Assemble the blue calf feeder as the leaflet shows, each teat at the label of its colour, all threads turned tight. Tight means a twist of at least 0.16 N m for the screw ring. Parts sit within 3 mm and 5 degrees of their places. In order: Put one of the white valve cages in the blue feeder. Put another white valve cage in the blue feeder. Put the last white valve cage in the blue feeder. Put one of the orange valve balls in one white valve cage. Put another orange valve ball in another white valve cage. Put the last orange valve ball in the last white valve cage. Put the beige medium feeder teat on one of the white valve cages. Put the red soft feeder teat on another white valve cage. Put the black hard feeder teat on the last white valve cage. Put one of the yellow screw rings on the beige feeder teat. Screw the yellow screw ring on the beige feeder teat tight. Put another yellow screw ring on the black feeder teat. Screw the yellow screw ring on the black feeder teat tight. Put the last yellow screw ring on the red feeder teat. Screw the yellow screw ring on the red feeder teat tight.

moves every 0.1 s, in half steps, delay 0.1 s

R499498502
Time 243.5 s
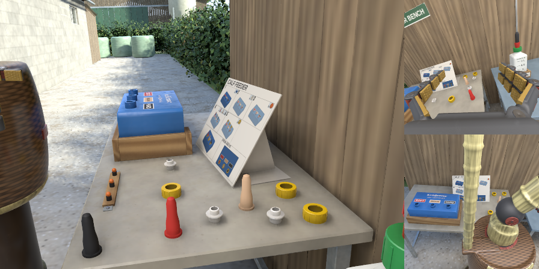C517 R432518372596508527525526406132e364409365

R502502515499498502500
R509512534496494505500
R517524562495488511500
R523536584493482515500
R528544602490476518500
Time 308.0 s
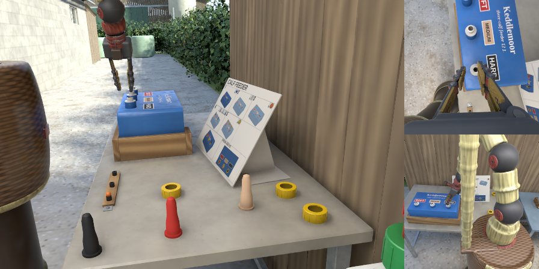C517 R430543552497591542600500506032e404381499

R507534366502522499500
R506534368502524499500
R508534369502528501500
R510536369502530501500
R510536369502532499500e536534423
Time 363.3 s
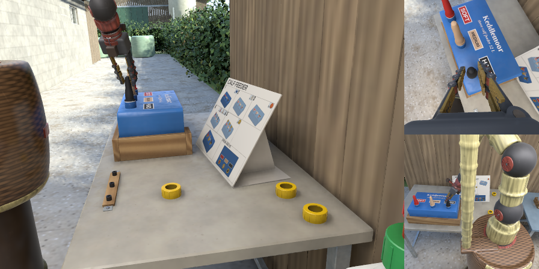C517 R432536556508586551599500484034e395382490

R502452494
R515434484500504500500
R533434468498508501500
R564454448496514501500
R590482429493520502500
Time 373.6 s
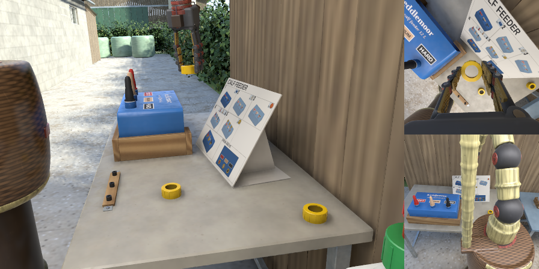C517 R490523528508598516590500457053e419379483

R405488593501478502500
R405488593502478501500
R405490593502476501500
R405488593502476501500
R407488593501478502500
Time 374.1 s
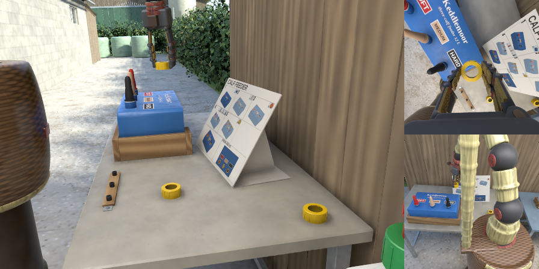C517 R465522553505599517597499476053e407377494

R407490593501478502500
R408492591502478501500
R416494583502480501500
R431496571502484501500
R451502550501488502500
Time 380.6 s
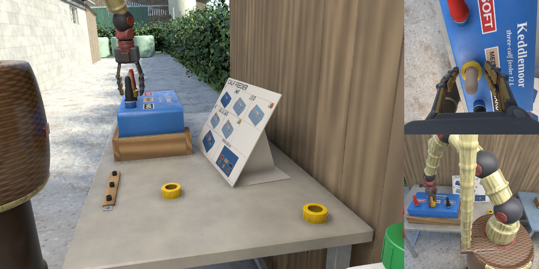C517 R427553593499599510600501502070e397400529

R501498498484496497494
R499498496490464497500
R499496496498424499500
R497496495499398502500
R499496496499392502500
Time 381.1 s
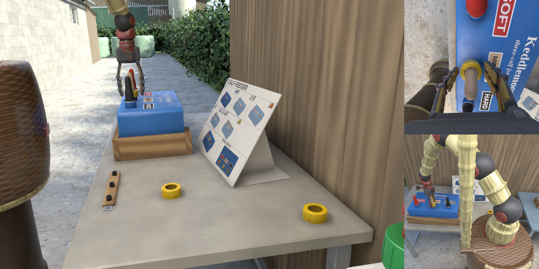C517 R427554593500600500593500537069e396403532

R499496498500390500500
R499498498502390501500
R499496498501390502500
R499496498499392502500
R499494498500392500500
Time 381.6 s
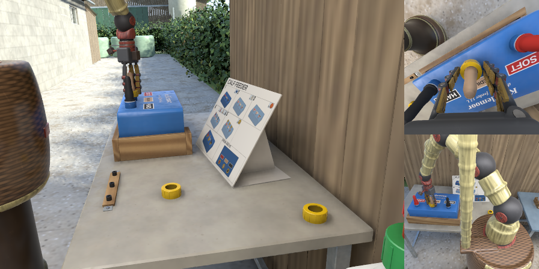C517 R427554593500600500520500598064e396403532

R499496498500390500500
R499496498502390501500
R499496498501390502500
R499496496499392502500
R499496498500392500500
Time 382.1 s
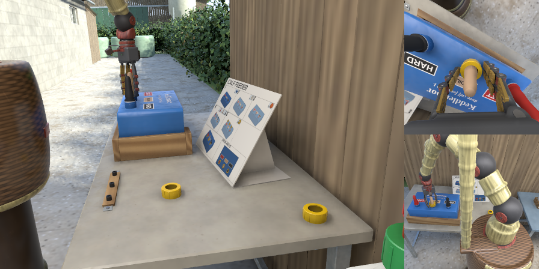C517 R427554593500600500429500570064e396403532

R499496498500390500500
R499496498502390501500
R499496498502390501500
R499496498500390500500
R499496498500390500500
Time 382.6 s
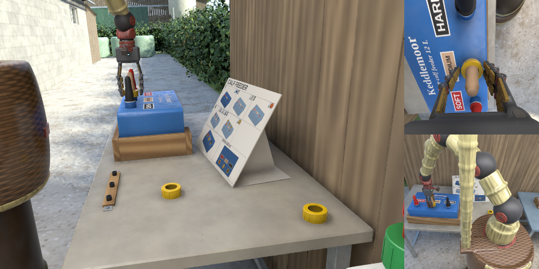C517 R427554593500600500402500479064e396403532

R499496498499392502500
R499496498499392502500
R499496498502390501500
R499496498502390501500
R499496498502394501481
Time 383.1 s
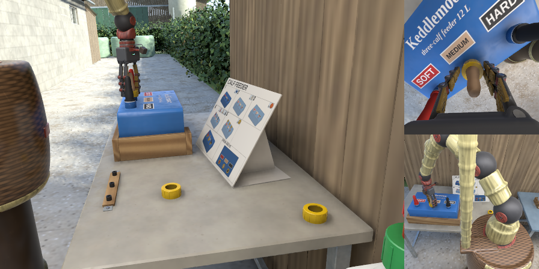C517 R427554593500600500464500407064e396404532

R497496497500426500500
R497498497500468500500
hold
R499496496
hold
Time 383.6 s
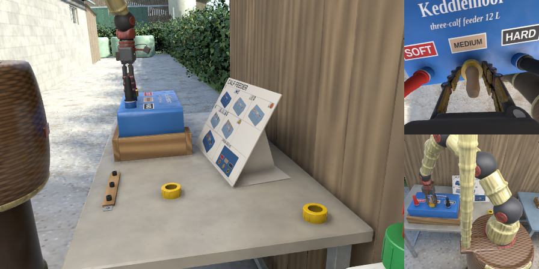C517 R427554592500600500506500400053e396404532

hold
hold
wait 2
R500496500500546500500
R500496500501592498500
R499496498501614498500
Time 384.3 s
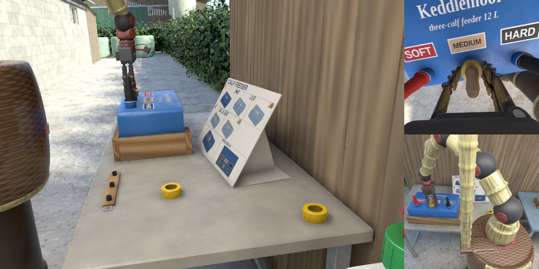C517 R427554593500600500495500400053e396404532

R499496498501616498500
R499496498501616498500
R499496498501614498500
R499496498501614498500
R499496498501616498500
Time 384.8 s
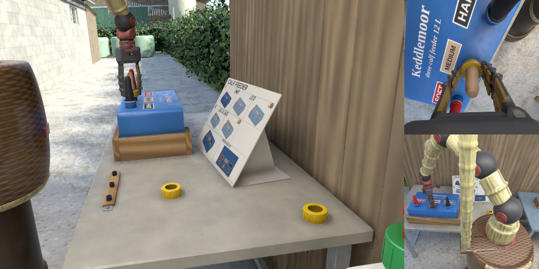C517 R427554593500600500412500453053e396404532

R499496498499616498500
R499496498499614498500
R499496498499614498500
R499496498499616496500
R499496498499616496500
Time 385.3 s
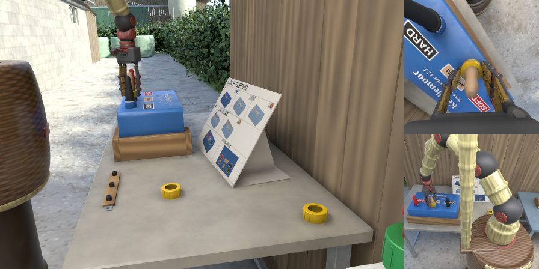C517 R427554593499600500415499552053e396404531

R499496498499614498500
R501496498499614498500
R501496498499614498500
R499496498499614498500
R499496498498616499500
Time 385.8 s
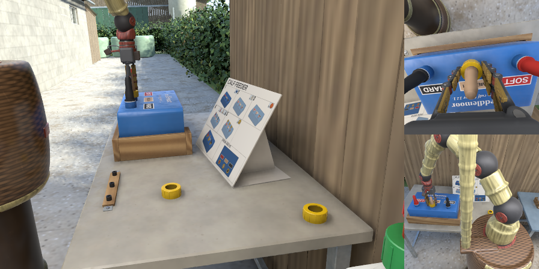C517 R427554593500600501502499600053e396404531

R499496498498616499500
R499496498498608499511
R499496498498570499500
hold
hold
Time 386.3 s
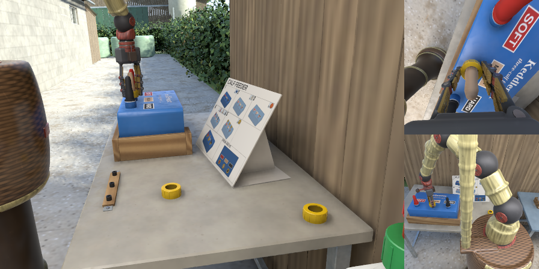C517 R427554593500600501580499560053e395405531

hold
hold
R497498495500492500500
R499496496500454500500
R499496496499412502500
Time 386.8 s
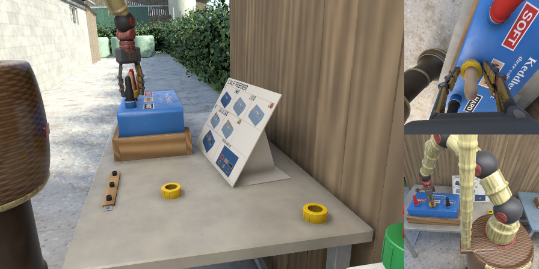C517 R427554593500600500580500560064e395405531

R499496498499390502500
R499498498502386501500
R499496498502386501500
R499496498500386500500
R499496498500386500500
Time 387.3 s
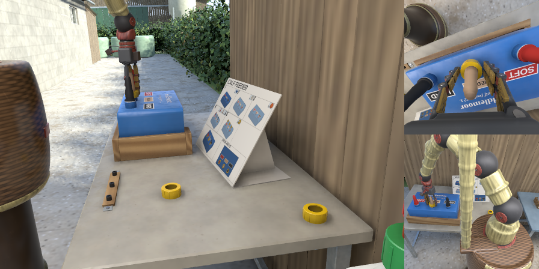C517 R427555593500600500502500600064e396405531

R499496498499386502500
R499494498499386502500
R499496498502386501500
R499496498502386501500
R499496498500386500500
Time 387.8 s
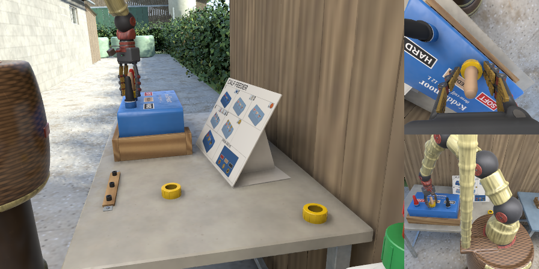C517 R427554593500600500415500553064e395405531

R499496498500386500500
R499496498499386502500
R499496498499386502500
R499496498502386501500
R497496495502386501500
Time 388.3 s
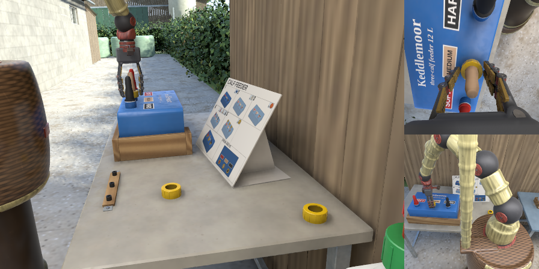C517 R427554593500600499411500454064e395405531

R499496496502386501500
R499496498500386500500
R499496498500386500500
R498496499499386502500
R499496498501386502500
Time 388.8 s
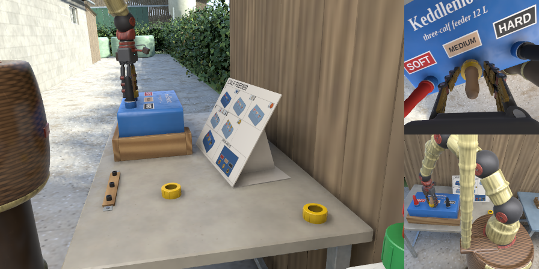C517 R427554593500600500494500400064e395405531

R499496498502386501500
R499496496502392501500
R499494498500430500500
R499496498
hold
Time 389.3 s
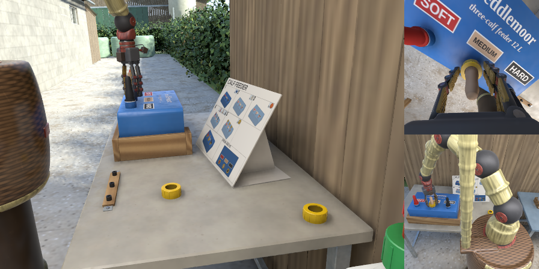C517 R427554593500600500575500434064e395405531

hold
R497496497500500500480
R497496497500508500500
R497496497500546500500
R499496498501588498500
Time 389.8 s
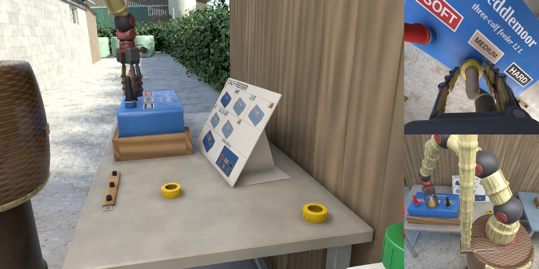C517 R427554593500600500575500434064e395405531

R499496498501610498500
R499496498501614498500
R499498498500614500500
R499498498500614500500
R499498498501616498500
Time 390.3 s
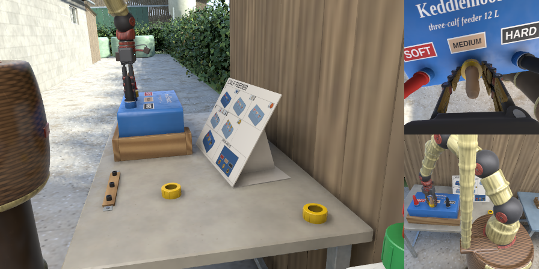C517 R427554593500600500493500400053e395405531

R499498498501616498500
R499498496500616500500
R499498496500614500500
R499498496500614500500
R497498495499614498500
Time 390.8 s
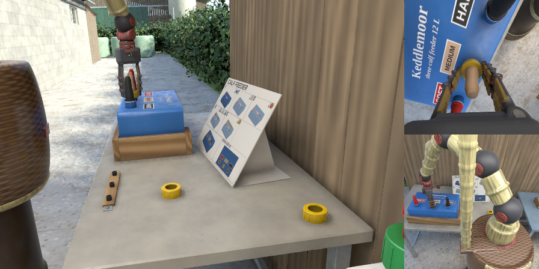C517 R427555593500600500410500456053e395406531

R497498495499616498500
R497498497499616498500
R499498498501616498500
R497498497499614498500
R497498497499614498500
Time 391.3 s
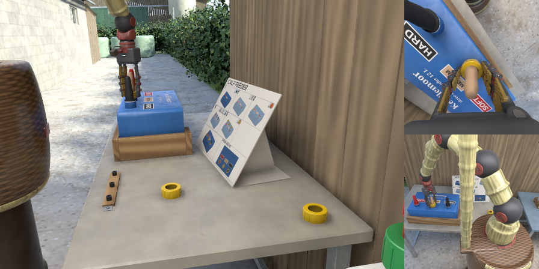C517 R427555593499600500416499555053e395406530

R499498498499614498500
R499498498499616498500
R499498498499616498500
R499498498496614499500
R499498498496606499511
